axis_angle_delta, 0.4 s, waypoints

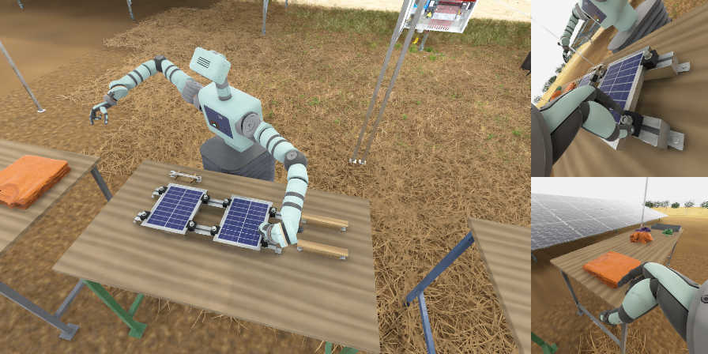R 517 -470 191, 49 50 -71, 71 -70 -1, 35, tips 13 7 105, 13 71 105, 5 36 62. L 380 573 77, -1 -6 -100, 13 99 -6, 12, tips 13 -22 105, 13 -57 105, 5 -36 62. Base. Camera 821 941 966, -54 -47 -70, -67 74 3

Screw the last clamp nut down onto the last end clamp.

right position: 0.0 -0.1 0.0; rotation: -0.89 -0.43 -0.15 0.4; gripper: 3.5; index: 0.0 0.0 0.0; middle: 0.0 0.0 0.0
left position: 0.0 0.1 0.1; rotation: 0.01 0.00 1.00 41.6; gripper: 1.2; thumb: 0.0 0.0 0.0; index: 0.0 0.0 0.0; middle: 0.0 0.0 0.0
base: 0.0 0.0 0.0
